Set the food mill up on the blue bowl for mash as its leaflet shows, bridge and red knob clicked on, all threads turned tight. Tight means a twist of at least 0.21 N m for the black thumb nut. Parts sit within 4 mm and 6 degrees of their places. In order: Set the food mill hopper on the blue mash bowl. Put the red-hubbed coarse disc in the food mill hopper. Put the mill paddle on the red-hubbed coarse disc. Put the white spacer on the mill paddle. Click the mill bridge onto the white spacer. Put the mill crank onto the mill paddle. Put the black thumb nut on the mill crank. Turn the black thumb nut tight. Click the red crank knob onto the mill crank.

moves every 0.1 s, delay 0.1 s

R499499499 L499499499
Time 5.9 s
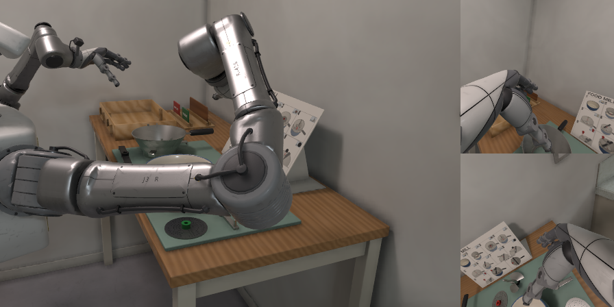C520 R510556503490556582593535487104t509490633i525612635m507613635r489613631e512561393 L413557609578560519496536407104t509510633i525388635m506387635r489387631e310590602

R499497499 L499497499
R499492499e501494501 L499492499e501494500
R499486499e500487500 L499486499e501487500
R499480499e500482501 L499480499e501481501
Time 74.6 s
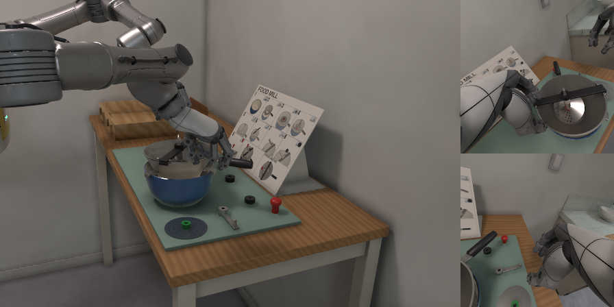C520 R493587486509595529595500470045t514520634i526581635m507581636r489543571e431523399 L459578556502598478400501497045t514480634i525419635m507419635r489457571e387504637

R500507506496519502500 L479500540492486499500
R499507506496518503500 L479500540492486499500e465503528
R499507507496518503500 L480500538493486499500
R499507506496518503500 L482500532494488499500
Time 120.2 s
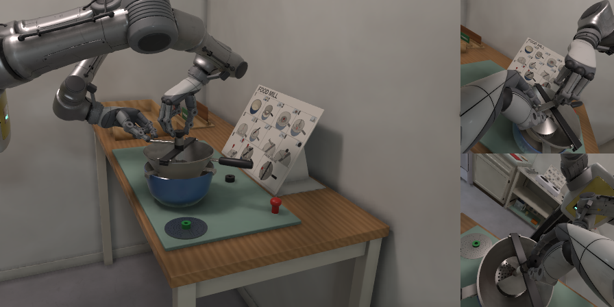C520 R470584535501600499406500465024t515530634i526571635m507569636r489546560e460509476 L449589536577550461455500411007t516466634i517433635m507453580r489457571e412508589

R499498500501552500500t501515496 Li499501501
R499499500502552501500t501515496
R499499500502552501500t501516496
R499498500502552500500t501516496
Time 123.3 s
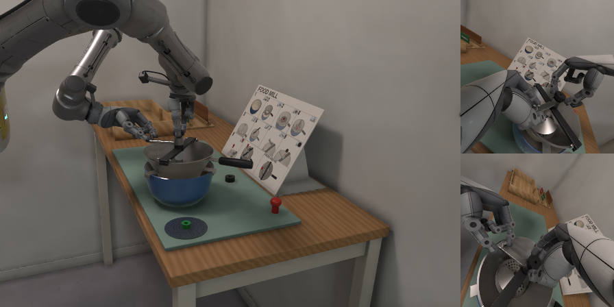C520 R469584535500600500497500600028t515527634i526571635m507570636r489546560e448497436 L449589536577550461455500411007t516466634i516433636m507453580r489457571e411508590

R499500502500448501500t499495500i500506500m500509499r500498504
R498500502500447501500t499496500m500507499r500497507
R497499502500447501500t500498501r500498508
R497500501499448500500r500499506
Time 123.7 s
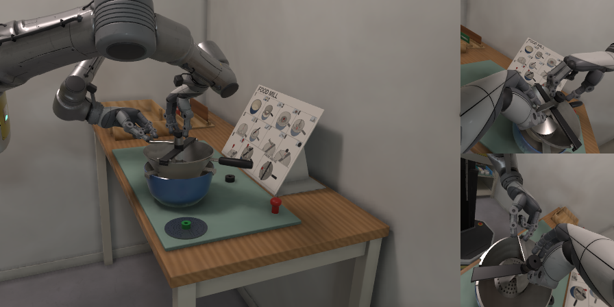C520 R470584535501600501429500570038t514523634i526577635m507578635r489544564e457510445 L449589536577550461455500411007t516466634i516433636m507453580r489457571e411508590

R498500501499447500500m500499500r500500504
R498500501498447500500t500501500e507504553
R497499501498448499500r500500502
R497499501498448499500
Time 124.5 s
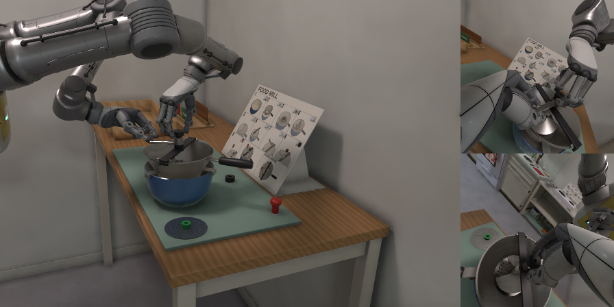C520 R469584535499600502432501426038t514524634i526578635m507577635r489543571e460511479 L449589536577550461455500411007t516466634i516433636m507453580r489457571e411508589

R498498500499447499500e485469518
R498498499499447499500
R498498499499448498500
R499499500500447498500
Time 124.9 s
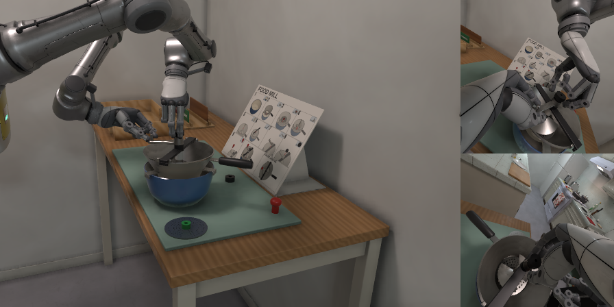C520 R469584535499600501495501400038t514524634i526578635m507577635r489543571e455498485 L449589536577550461455500411007t516466634i516433636m507453580r489457571e411508589

R499499500500447499500e493483483
R499498500500447499500e496489474
R498498499500448499500
R499499499500448499500
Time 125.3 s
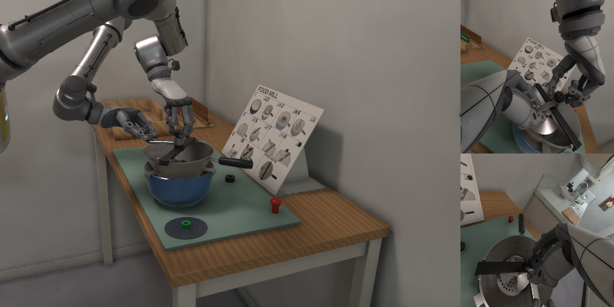C520 R469584535499600500576501435038t514524634i526578635m507577635r489543571e452492477 L449589536577550461454500411007t516466634i516433636m507453580r489457571e411508590

R499499500500447499500
R498499500501448499500
R498499500501447500500e493507445
R498499499501448500500
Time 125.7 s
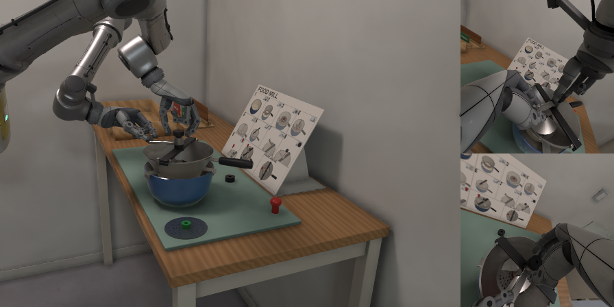C520 R469584535500600499600500509038t514524634i526578635m507577635r489543571e451492457 L449589536577550461454500411007t516466634i516433636m507453580r489457571e411508590

R498498499501453500500
R498499499501456501500
R499499500502462501500
R500499501502469500500
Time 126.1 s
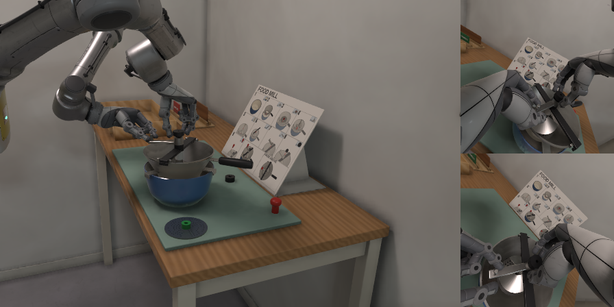C520 R468584534500600498568502573038t514524634i526578635m507577635r489543571e448497438 L449589536577550461455500411007t516466634i516433636m507453580r489457571e411508590

R500499501502481500500e501512489
R499499501502492501500
hold
hold
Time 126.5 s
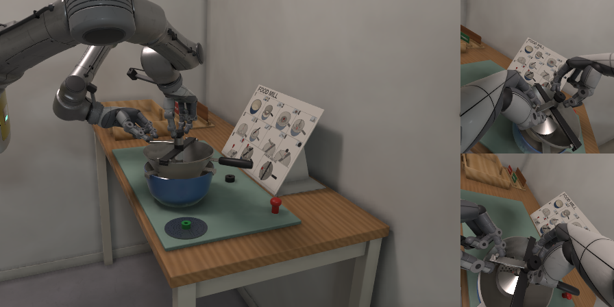C520 R469583535500600500543500590038t514524634i526578635m507577635r489543571e448502432 L449589536577550461455500411007t516466634i516433636m507453580r489457571e411508590

hold
hold
R499500500
hold
hold
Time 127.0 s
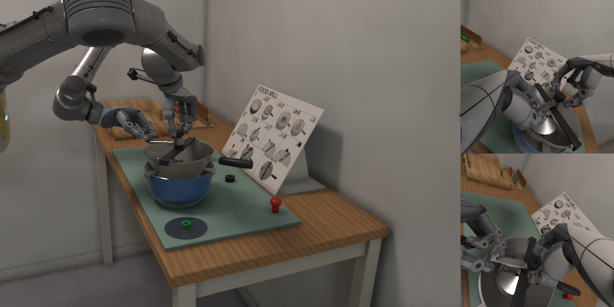C520 R469584534500600500542500591038t514524634i526578635m507577635r489543571e448502432 L449589536577550461455500411007t516466634i516433636m507453580r489457571e411508590

R498499500500501499500t500501500i499499500
R498499500500502499500t501505500i500495500m500497500
R499499500500502500500t501508500i500492500m500493500
R498499501500504500500t502510500i500490500m500490500
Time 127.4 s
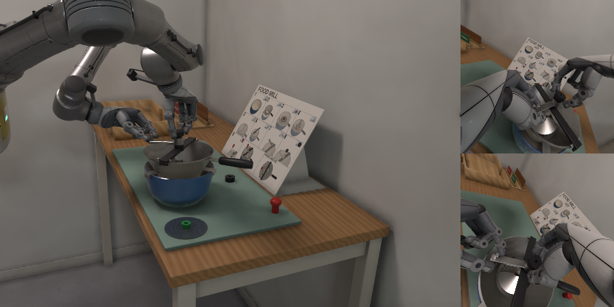C520 R469584534500600500544500590035t514525634i526576636m507577635r489543571e448502432 L449589536577550461455500411007t516466634i516433636m507453580r489457571e411508590

R498500501499512500500t501505500i500494500m500496500
R498500501499521500500t500502499i499498499m500501500
R497500501499532500500t501508497i499496498m500498498r500500499e505493518
R498499501499541500500t501515496i498494498m500494498r500500497
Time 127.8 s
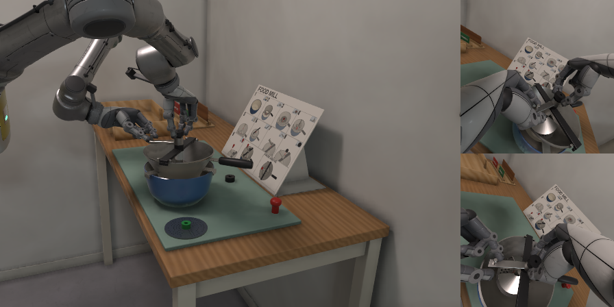C520 R469584534499600500559500581026t515529635i526570636m507572635r489543571e448498435 L449589536577550461455500411007t516466634i516433636m507453580r489457571e411508590

R499499501500547499500t502518495i499491498m500491497 Li500500499
R499499501499550498500t501517496r500500497
R498498502499551499500t501516495r500500497e509490557
R498498502498552499500t501516495r500500497
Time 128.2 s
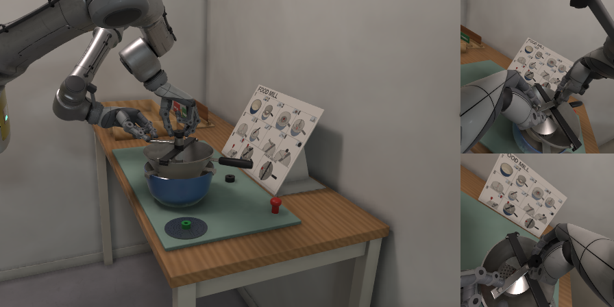C520 R469584534499600501597501526024t515531634i526570635m507571635r489543568e451495449 L449589536577550461455500411007t516466634i517433635m507453580r489457571e411508590

R499499501498552499500t501517495r500500497
R498499501498551500500t501517495r500501497e504503550
R498499501499552500500t501517495r500501497e502503546
R498498501499552500500t501517495r500501497
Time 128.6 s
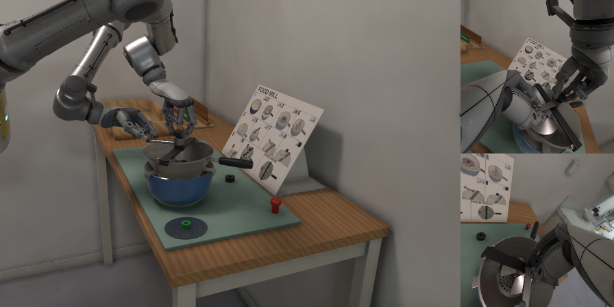C520 R469584535500600501587501450023t515531634i527570635m507571635r489544564e453493471 L449589536577550461455500411007t516466634i517433635m507453580r489457571e411508590

R499499501499551500500t501517495
R499499501499552501500t501517495m499492497r500501498e506518523
R499499501499552501500t501517495
R498499501500551500500t501516496r500502499
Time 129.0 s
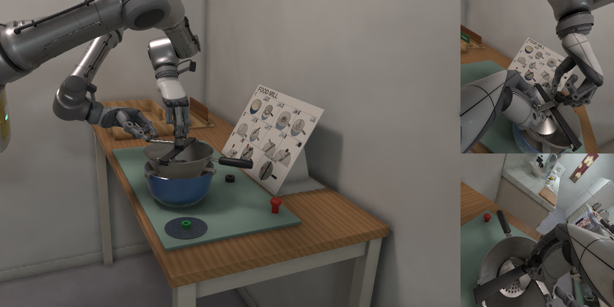C520 R469584535500600501526500403023t515531634i527570636m507571635r489545561e455498483 L449589536577550461455500411007t516466634i517433635m507453580r489457571e412508589

R498498500500552500500t501516496
R499499500500552501500t501516496e507518494 Li500500501
R499499500501551501500t501516495
R499498500501552500500t501516495
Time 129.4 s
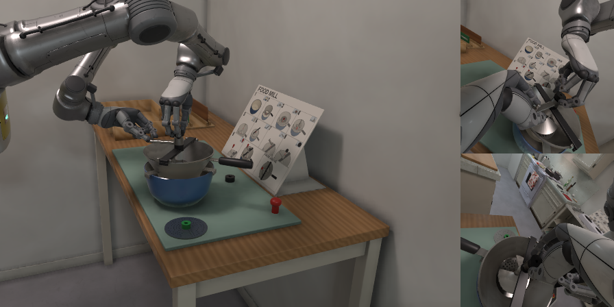C520 R470584535501600500450500413023t515531634i527570636m506571635r489547560e458506484 L449589536577550461455500411008t516466634i517433635m507453580r489457571e411508589

R499499500501552501500t501516495
R499499500501551501500t501516495 Li500501499
R499499499501551501500t501516496
R498499500501552500500t501516496
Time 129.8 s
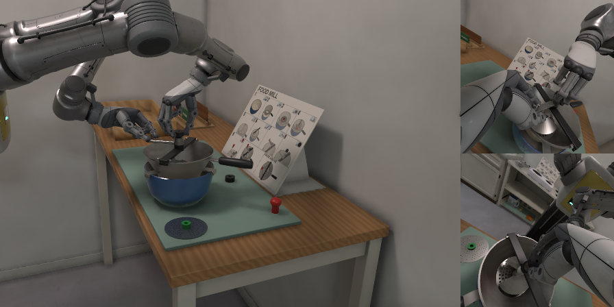C520 R470584535501600499403501474023t515531634i527570636m506571635r489547560e460510472 L449589536577550461455500411008t516466634i517432636m507453580r489457571e411508589

R498498500501552500500t501516496
R499498500501552500500t501516495i498491497
R499499500502552500500t501516495
R498499500502552500500t501516495e484488458
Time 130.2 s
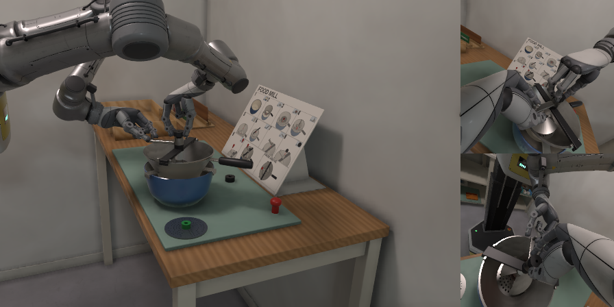C520 R470584534501600498413501549023t515531634i527570636m506571635r489547560e458510453 L449589536577550461454500411008t516466634i517432636m507453580r489457571e411508590

R498498500502552500500t501516496 Li500501500
R499498500501551500500t501516496
R499498501502546500500t501516496 Li500502500
R498498501502537499500t501516495 Li500502499
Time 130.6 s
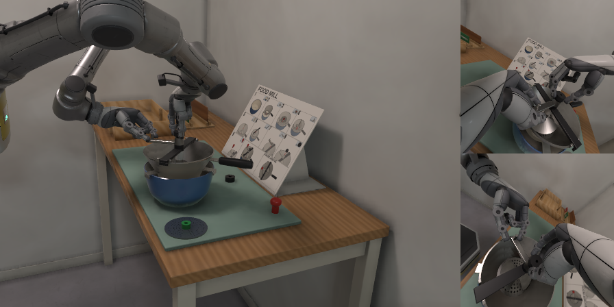C520 R470584534499600498473501596023t515531634i526570635m506571635r489547560e451502438 L449589536577550461454500411008t516466634i517432636m507453580r489457571e411508590

R499498501501527499500t501516495e490479503
R499498501500518499500t501516495
R499498501500510500500t501516495
Rt501516495
